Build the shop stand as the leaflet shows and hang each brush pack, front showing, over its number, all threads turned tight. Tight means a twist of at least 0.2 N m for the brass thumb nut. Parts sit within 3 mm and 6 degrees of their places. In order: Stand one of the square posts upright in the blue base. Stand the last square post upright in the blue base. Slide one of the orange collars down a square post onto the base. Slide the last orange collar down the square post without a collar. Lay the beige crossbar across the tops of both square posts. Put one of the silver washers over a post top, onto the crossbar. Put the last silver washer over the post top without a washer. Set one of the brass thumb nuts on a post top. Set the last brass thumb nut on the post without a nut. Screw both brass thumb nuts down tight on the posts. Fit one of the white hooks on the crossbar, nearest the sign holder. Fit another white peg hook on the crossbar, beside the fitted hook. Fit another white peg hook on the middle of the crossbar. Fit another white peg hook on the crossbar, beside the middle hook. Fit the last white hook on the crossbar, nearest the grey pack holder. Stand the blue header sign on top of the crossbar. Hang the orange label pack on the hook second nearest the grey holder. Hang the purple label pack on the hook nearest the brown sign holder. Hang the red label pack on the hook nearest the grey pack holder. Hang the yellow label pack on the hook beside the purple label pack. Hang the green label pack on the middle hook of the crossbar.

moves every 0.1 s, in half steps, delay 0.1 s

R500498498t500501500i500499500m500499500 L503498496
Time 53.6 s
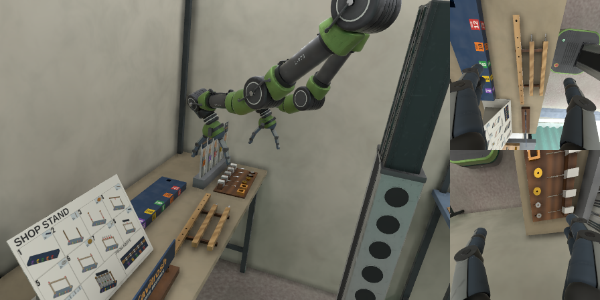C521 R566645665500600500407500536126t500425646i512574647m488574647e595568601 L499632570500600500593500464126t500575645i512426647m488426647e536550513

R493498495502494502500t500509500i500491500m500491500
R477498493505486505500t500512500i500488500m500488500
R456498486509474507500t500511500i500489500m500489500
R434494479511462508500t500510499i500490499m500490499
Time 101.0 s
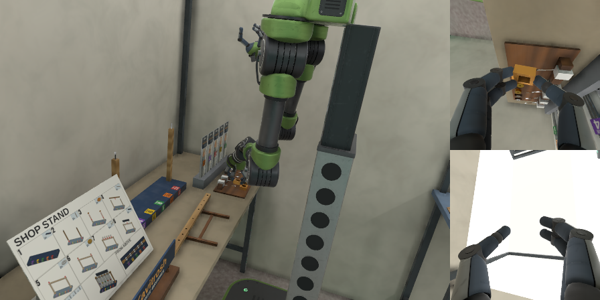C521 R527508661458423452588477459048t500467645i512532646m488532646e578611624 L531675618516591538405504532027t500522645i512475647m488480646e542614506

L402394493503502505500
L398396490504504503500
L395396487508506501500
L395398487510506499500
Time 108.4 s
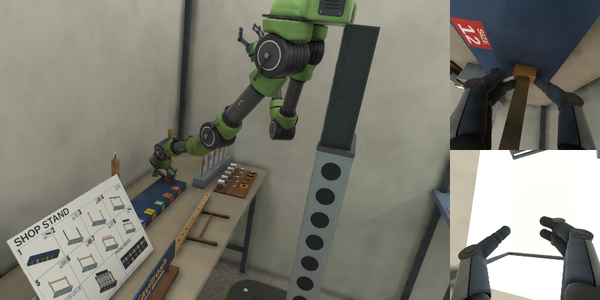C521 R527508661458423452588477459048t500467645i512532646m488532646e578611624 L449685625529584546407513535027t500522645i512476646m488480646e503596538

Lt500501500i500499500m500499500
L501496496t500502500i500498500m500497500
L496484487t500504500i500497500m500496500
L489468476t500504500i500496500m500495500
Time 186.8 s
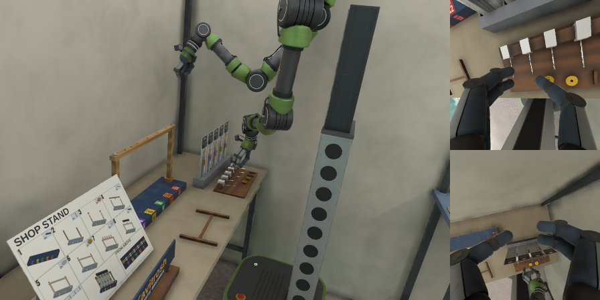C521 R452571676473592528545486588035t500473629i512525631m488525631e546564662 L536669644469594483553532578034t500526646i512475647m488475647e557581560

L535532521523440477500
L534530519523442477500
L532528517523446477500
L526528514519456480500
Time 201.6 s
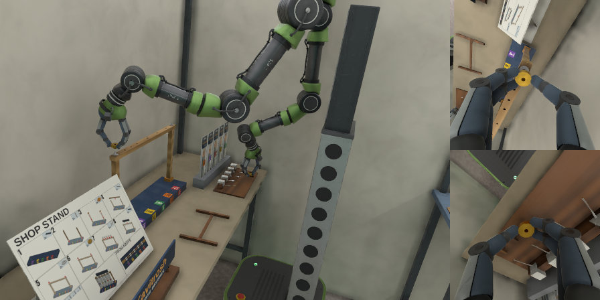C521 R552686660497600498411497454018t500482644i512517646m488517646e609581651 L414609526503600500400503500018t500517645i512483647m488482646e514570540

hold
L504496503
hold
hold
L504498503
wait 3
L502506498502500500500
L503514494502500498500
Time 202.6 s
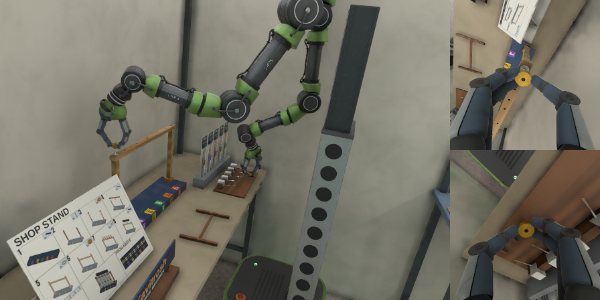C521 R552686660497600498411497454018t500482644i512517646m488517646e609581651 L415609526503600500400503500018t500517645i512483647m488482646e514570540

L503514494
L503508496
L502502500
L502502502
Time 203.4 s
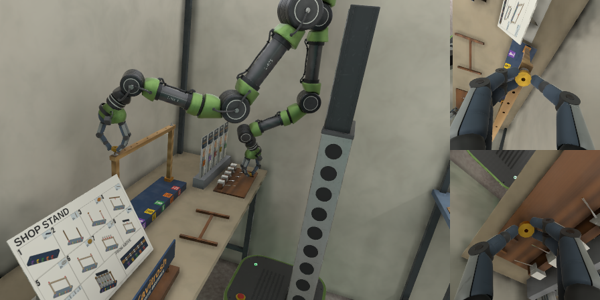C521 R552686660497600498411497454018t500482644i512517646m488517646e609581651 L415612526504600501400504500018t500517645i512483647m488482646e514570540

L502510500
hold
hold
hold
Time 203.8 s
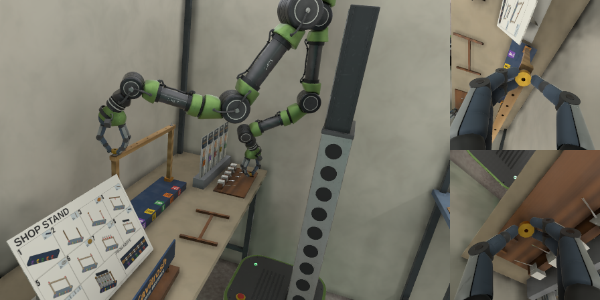C521 R552686660497600498411497454018t500482644i512517646m488517646e609581651 L414614526504600501400504500018t500517645i512483647m488482646e514570540

R492484499500490502500 L504498501
R480466495498478502500
R465444491496464501500
R452428485496454499500
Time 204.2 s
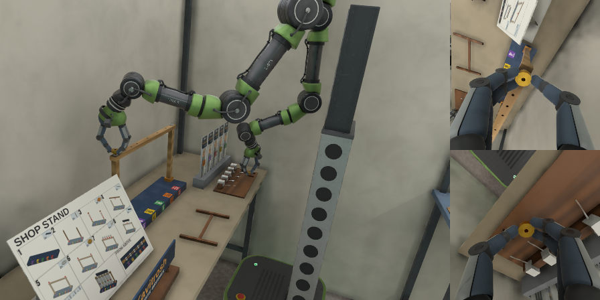C521 R550683659497600498415496447018t500482644i512517646m488517646e610581651 L415614526504600501400504500018t500517645i512483647m488482646e515570540

R438416479494442501500
R429406476494436501500
R423404471494432501500
R420402469494430501500
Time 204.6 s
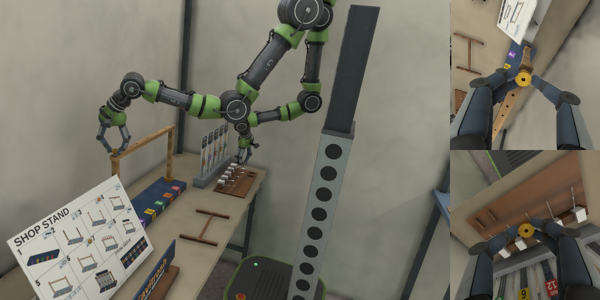C521 R539669656498600493437493422018t500482644i512517646m488517646e610581651 L415614526504600501400504500018t500517645i512483647m488482646e515570540

R420402465496430501500t500508498m500491497
R420400463496430501500
R418398462496430501500
R418398462496430501500
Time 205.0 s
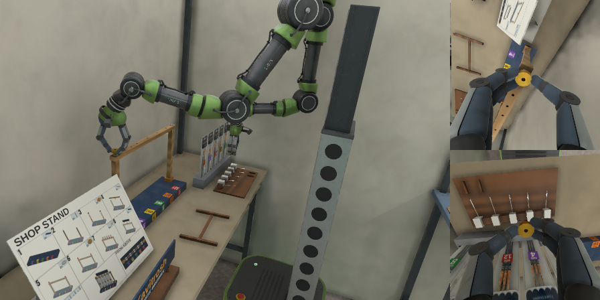C521 R525652649501600490474491404018t500481645i512516646m488517646e605581652 L415614526504600501400504500018t500517645i512483647m488482646e515570540

R418400462498430502500
R420404463497430504500
R418410464497430504500
R414416466497430504500
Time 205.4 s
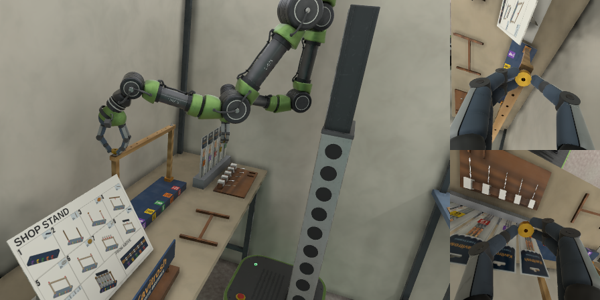C521 R510635643504599490515489402018t500481645i512516646m488517646e596582650 L415614526504600501400504500018t500517645i512483647m488482646e515570540

R412424468498430502500
R407430469499430504500
R403438472499430504500
R401444472499430504500
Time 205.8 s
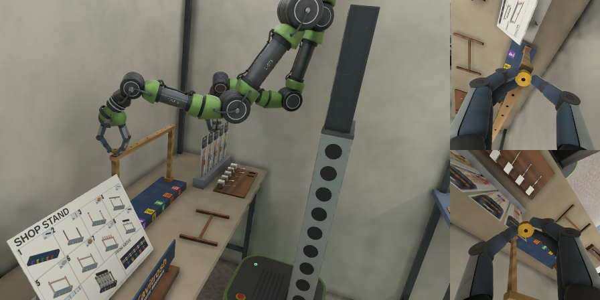C521 R495622637507599491554489417018t500481645i512516646m488517646e585580647 L415614526504600501400504500018t500517645i512483647m488482646e515570540

R399448474499432504500
R396452476501432506500
R392458475501430506500
R392462475501430506500
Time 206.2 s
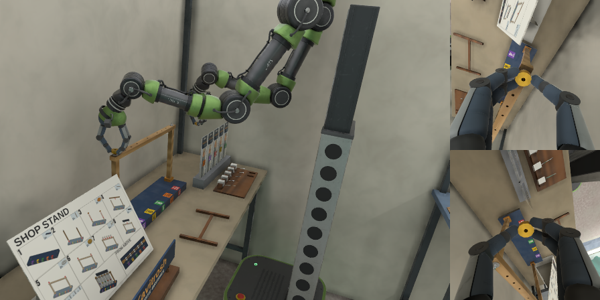C521 R477614632508600495583490445018t500481645i512516646m488517646e571577644 L415614526504600501400504500018t500517645i512483647m488482646e515570540

R396464476501432506500
R402468478501438508500
R418474481501446508500
R435482485499458506500
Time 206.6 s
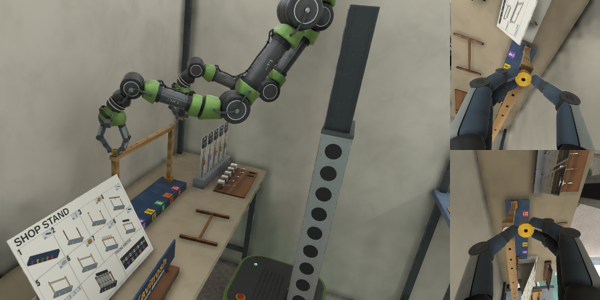C521 R458608628507600499598493482018t500481645i512516646m488517646e557571642 L415614526504600501400504500018t500517645i512483647m488482646e515570540

R459498490499470504500
R475514494499482504500
R490516499
R498510500500496502500
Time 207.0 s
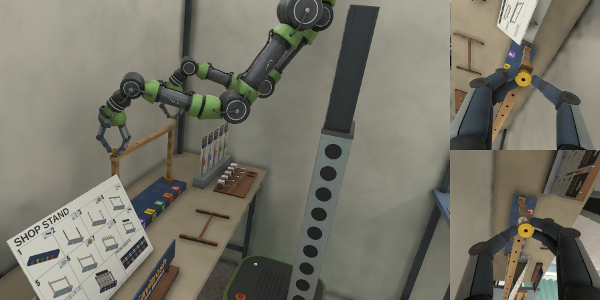C521 R450608626505600500600495499018t500481645i512516646m488517646e550567642 L415614526504600501400504500018t500517645i512483647m488482646e515570540

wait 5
R504498503
hold
Lt500491497i500510496
hold
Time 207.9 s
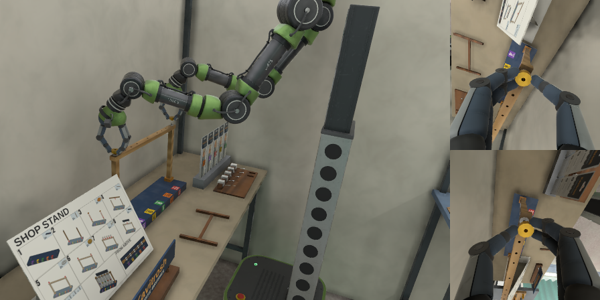C521 R450609626504600500600496500018t500481645i512516646m488517646e550567642 L415614526504600501400504500018t500517645i512483647m488482646e515570540

hold
R504506503
R503514505500502502500
R504516503
R502512500
R502506498
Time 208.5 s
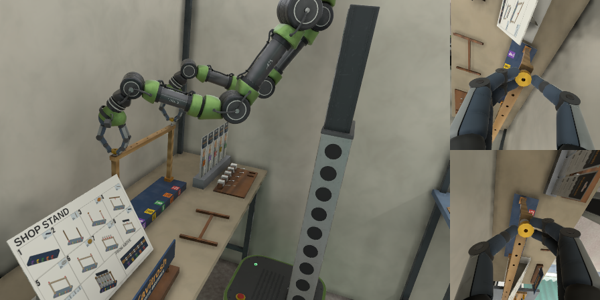C521 R450611627504600500600496499018t500481645i512516646m488517646e550567642 L415614526504600501400504500018t500517645i512483646m488482646e515570540

R503506496
R502508498
R504512501
R504510503
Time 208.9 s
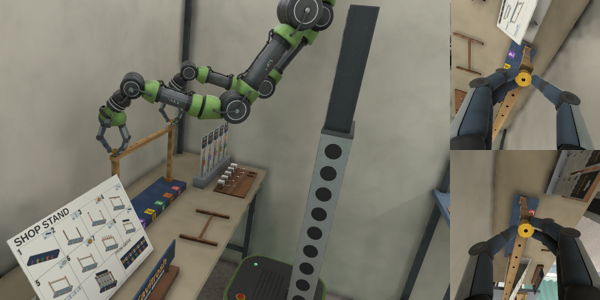C521 R450613626503600500600497499018t500481645i512516646m488517646e551567642 L415614526504600501400504500018t500517645i512483646m488482646e515570540

R504506503
hold
hold
R502498500500520500500t500511496m500491497 L500496502500522500500t500489496i500511496m500509497
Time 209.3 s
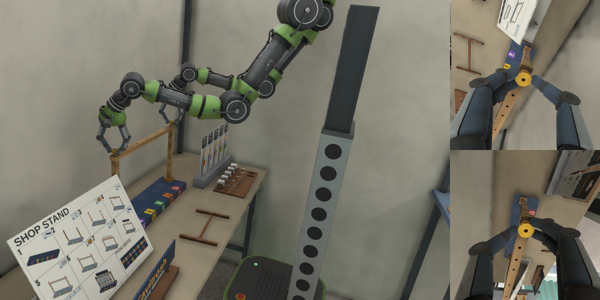C521 R450614626503600500600497499018t500481645i512516646m488517646e551567642 L415614526504600501400504500018t500517645i512483646m488482646e515570540

R500498502500544500500t500512496i500492498 L500496502500546500500
R500498502500578500500m500490497 L500496502500578500500
R501496504500604500500 L500496502500602500500
R503498505500620500500 L501496504500620500500
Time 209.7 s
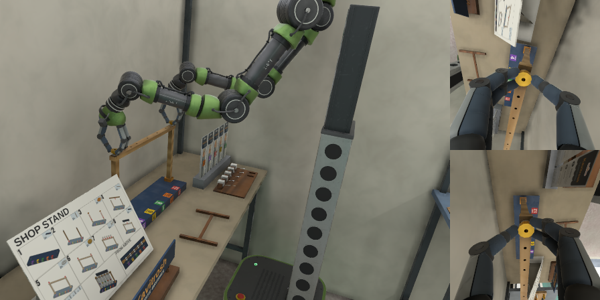C521 R450614626504600498595496471018t500482645i512516646m488517646e550566640 L414614526504600499404504529018t500517645i512483646m488483646e514569539

R503498505502626500500 L503496505502626502500
R505498505502626502500 L505496505502628502500
R506498503502626500500t500510496m500490496 L508496503502628500500
R508498503502626500500t500508497i500494498m500491497 L506496503500628500500
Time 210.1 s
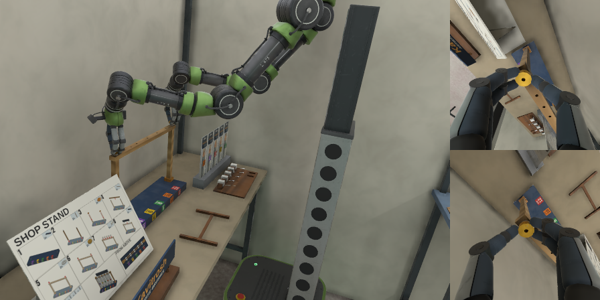C521 R450614627502600497551496414018t500482645i512516646m488517647e543561636 L415614526502600497449504586018t500517645i512483646m488483646e508565535

R506498501502624500500t500505499i500496499m500494498 L506498501502624500500t500492497i500508497m500507498
R506500501502608500500t500502500i500499500m500498500 L504498501502606500500t500497499i500503499m500502499
R504500501502580500500t500499500i500501500m500501500 L504498501502578500500t500501500i500499500m500499500
R504500503500530500500t500498500i500503500m500503500 L504498501500528500500t500502500i500498500m500498500
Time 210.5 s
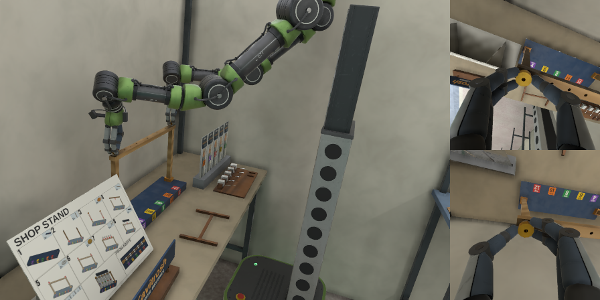C521 R451614627499600497485497401019t500481645i512517646m488518647e533552633 L415614526499600497515504599019t500518645i512482646m488482646e498557532

R504498503500480500500t500497500i500504500m500503500 L504496503500480500500t500503500i500497500m500496500
R503498505498430500500t500496500i500506500m500505500 L504496503498430500500t500504500i500496500m500495500
R504496503500398500500t500496500i500506500m500505500 L502496502500398500500t500506500i500495500m500495500
R502496502500380500500t500497500 L502496502500380500500m500496500
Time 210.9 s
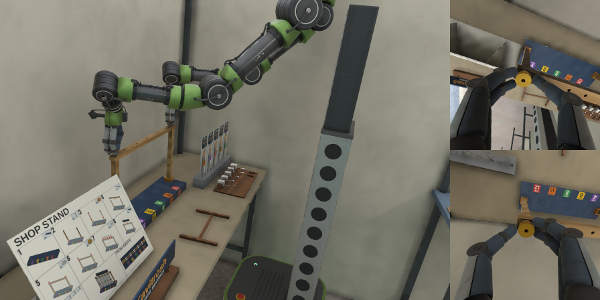C521 R450614627500600496498496400027t500477645i512521647m488522647e533552633 L415614526500600496502504600026t500522645i512479646m488478646e498557532

R500496502500374502500t500498500 L500496502500374500500t500503500m500498500
R498498500500374502500 L498496502500374502500
R498498502500374502500t500499500 L498498500500374502500
R498498500500374502500 L500498500500374502500
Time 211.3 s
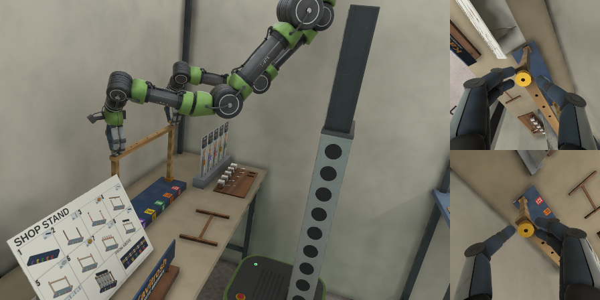C521 R450614627503600497566496425032t500475645i512524647m488525647e543561636 L414614526504600497434505575033t500526645i512476647m488475646e507565535

R500498498500376502500 L502498498500376502500
R502500498500394502500 L502498500500394502500
R506500499500418502500 L504498499500418502500
R504500501500450502500 L504498501500450502500
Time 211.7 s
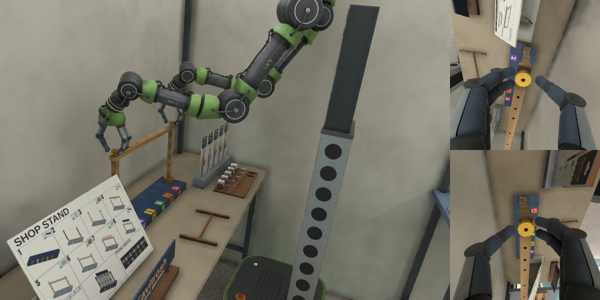C521 R450614626504600499599496484033t500474646i512524647m488525647e549566640 L414614526504600500401504516033t500526645i512476647m488475646e514569539

hold
hold
hold
hold
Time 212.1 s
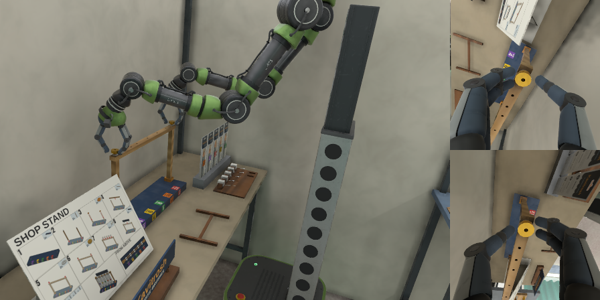C521 R450615626504600500600496500033t500474646i512524647m488525647e551567642 L414614526504600501400504500033t500526645i512476647m488475646e515570540

R504498503t500505500i500495500m500495500 Lt500495500i500505500m500504500
R503496505 L504498503498502500500
Rt500505500m500495500 Lt500495500
R504498503500502500500t500505500i500495500m500495500 L504498501500504502500t500495500i500505500m500504500
R502498500500504500500t500502500i500498500m500498500 L502498500500506502500t500495500i500505500m500504500
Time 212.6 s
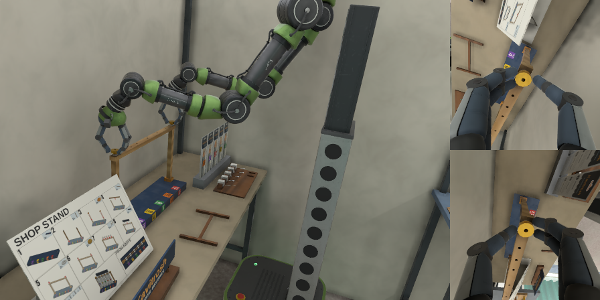C521 R450614626504600500600496499024t500479645i512520647m488520647e551567642 L414614526504600500400504501025t500521645i512480647m488479646e515570540

R502498500500510500500t500504499i500497499m500497499 L502498500500510500500i500504500
R502498502500526500500t500508497i500494498m500494498 L502496502500524500500t500499500i500501500m500499500
R501498504500546500500t500513495i500491497m500490497 L502496502500546500500t500495498i500504498m500503499
R501496504500576500500i500491497m500491497 L501496504500576500500t500490496i500507497m500507498
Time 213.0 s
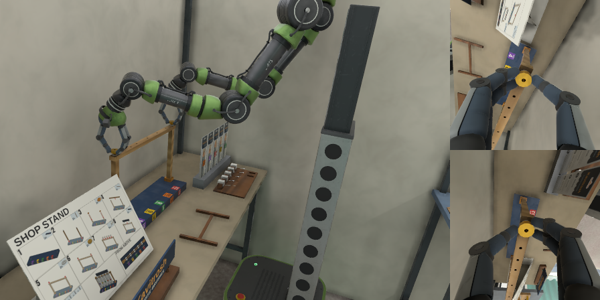C521 R450614626504600499600496493020t500481645i512518646m488518646e550567641 L414614526504600499400504507020t500518646i512483647m488481646e515570540

R501496504502600500500i500490497m500490497 L501496504500600500500t500487495i500510497m500510497
R503496505502616500500 L503496505500616500500i500509497
R504496503502622502500 L504496503502624500500i500510497m500510497
R505496505502626502500 L506496503502626500500
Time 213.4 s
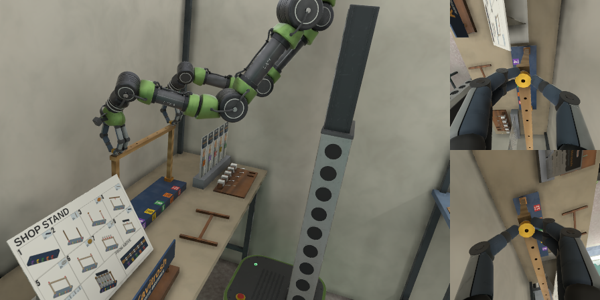C521 R450614627504600498583496445017t500483645i512517646m488517646e547564638 L414614526504600497417504555017t500516645i512484646m488481646e511568537

R507496505502626500500 L505496505502626500500
R508496503502626500500 L508496503502624500500i500509497
R506498501502622500500t500508497i500493498m500493498 L506496501502622500500t500491497i500507498m500508498
R506498501502604500500t500503499i500498499m500498499 L506498501502604500500t500497499i500502499m500503499
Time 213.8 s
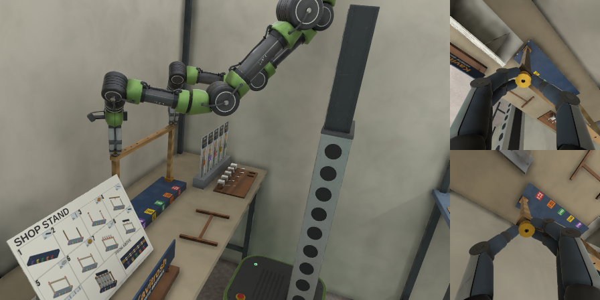C521 R450614627501600496524496403017t500483645i512517646m488517646e538557634 L415614526501600496476504597017t500516645i512484646m488481646e503561533

R504498501500576500500t500499500i500501500m500501500 L504498501502578500500t500501500i500499500m500499500
R506498503500528500500t500498500i500502500m500502500 L504498501500528500500t500502500i500498500m500498500
R504496503500480500500t500497500i500503500m500503500 L504496503500480500500t500503500i500497500m500496500
R504498503500430500500t500496500i500504500m500504500 L504496503500430500500t500504500i500496500m500495500
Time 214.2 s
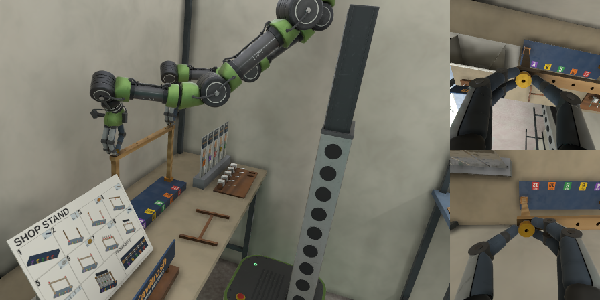C521 R450614627499600497476497403021t500481645i512519646m488519647e531549633 L415614526499600497525503597020t500519645i512483646m488480646e496555532

R502496502500398500500t500495500i500505500m500505500 L502496502500398500500t500506500i500494500m500495500
R502496502500380500500 L500496502500380500500m500498500
R500496502500374500500t500497500i500502500 L500496502500374502500
R498498502500374502500 L498496502500374502500i500498500
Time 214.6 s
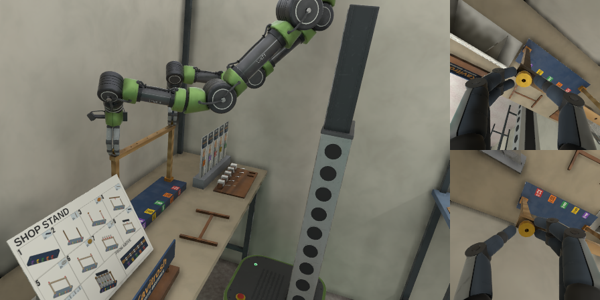C521 R450614627501600496525496403030t500476645i512524646m488523647e538557634 L415614526501600496476504597031t500524645i512477646m488475646e503561533

R498500502500374502500 L498498500500374502500
R500500500500374502500 L500498500500374502500
R502500498500376502500t500503500i500496500m500496500 L502498498500376502500t500496500i500504500m500504500
R502498498500394502500t500504500i500495500m500495500 L504498501500394502500i500505500m500505500
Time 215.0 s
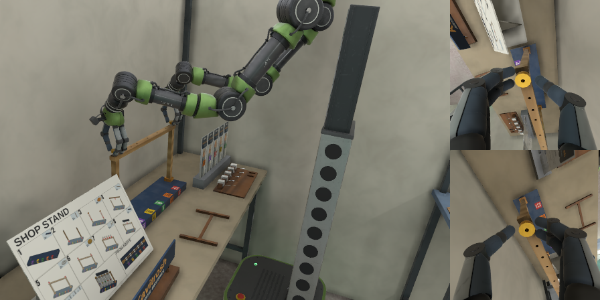C521 R450614627504600498584496446033t500475645i512524646m488524647e547564638 L414614526504600498416504554033t500525645i512476647m488475646e511567537

R504500499500418502500m500495500 L504498499500418502500t500496500
R504498501500452502500t500504500i500495500m500495500 L504498501500452502500t500496500i500505500m500505500
Rt500504500i500495500m500495500 Lt500496500i500505500m500505500
R504498501500498502500 L504498503500496500500t500500501i500501500m500501500
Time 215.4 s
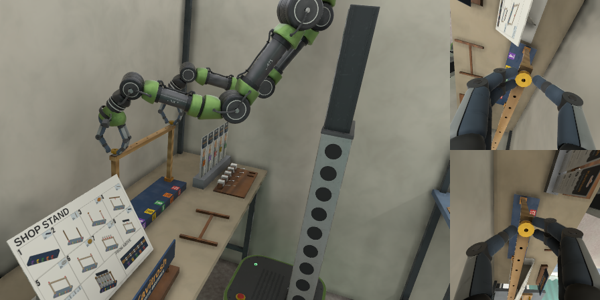C521 R450614626504600500600496496024t500479645i512519646m488519647e550567641 L414614526504600500400504504024t500521645i512481647m488480646e515570540

R504498501500508500500t500501500i500499500m500498500 L502498502500508500500t500497499i500502499m500503499
R502498502500526500500t500505498i500497498m500496498 L502498502500526500500t500493497i500504498m500505498
R499498504500546500500t500509497i500494498m500493497 L502496502500548500500t500491497i500506498m500506498
R501498504500576500500t500508497i500495498 L501496504500576500500i500506498m500506498
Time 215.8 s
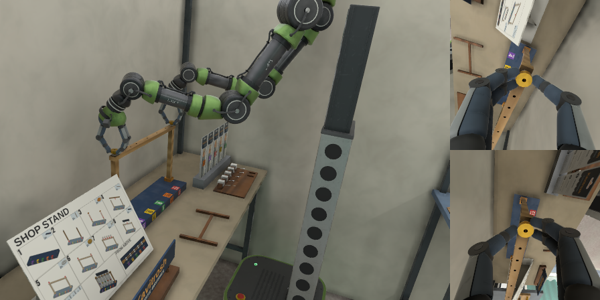C521 R450614626503600500600497494019t500481645i512517646m488517647e550567641 L414614526504600500400504507019t500519645i512483646m488482646e515570540

R501496504500600500500i500494499 L501494504500600500500i500507498m500507498
R503496505500618500500i500494498m500493498 L503496505500616500500t500492497
R503496505502624500500 L504494503500624502500i500508498m500508498
R505496505502626500500t500508498i500493498m500492498 L506496503502626502500
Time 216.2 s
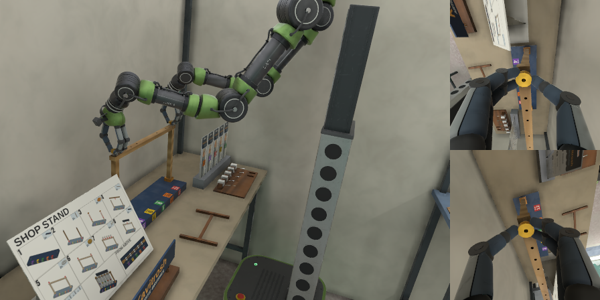C521 R450615627504600498583496445017t500482644i512516646m488517646e547564638 L414614526504600497417505555017t500517645i512484646m488483646e511568537

R508496503502624500500t500507498i500495498m500493498 L505496505502626500500t500490496i500508497m500509497
R508496503502624502500 L506496503502626500500t500489496i500509497m500509497
R508498503502622500500t500505498i500496499m500495498 L506496501500622500500t500492497i500506498m500507498
R506498501502604500500t500502499i500499499m500498499 L506496499502604500500t500497499i500502499m500502499
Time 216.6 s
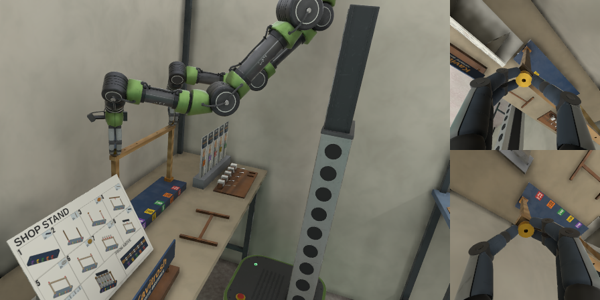C521 R450615627501600496525496403017t500482645i512516646m488516647e538557634 L415614526501600496476504597017t500517645i512484646m488483646e503561533

R504498501500578500500t500499500i500501500m500501500 L506496499500578498500t500501500i500499500m500499500
R504498503500528500500t500498500i500502500m500502500 L504496501500528498500t500502500i500498500m500497500
R504496503500480500500t500497500i500503500m500503500 L504496503500480500500t500503500i500496500m500496500
R504496503500430500500t500496500i500504500m500504500 L504496503500430500500t500504500i500495500m500496500
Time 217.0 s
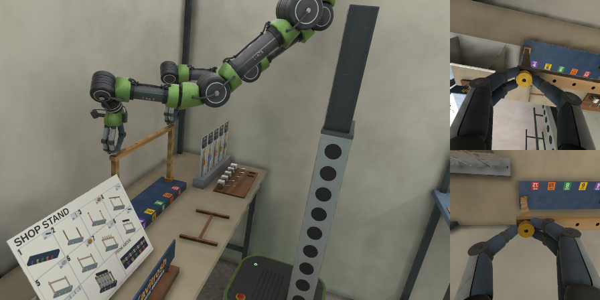C521 R450615627499600497476497403020t500481645i512517646m488518647e531549633 L415614526499600497525503597020t500519645i512483646m488482646e496555532

R504496503500398500500t500495500i500507500m500507500 L504496503500398500500t500506500i500494500m500495500
R502496502500380500500m500505500 L502496502500380500500t500504500
R500498502500374500500t500497501m500503500 L500496502500374502500
R498498502500374502500 L498496502500374502500
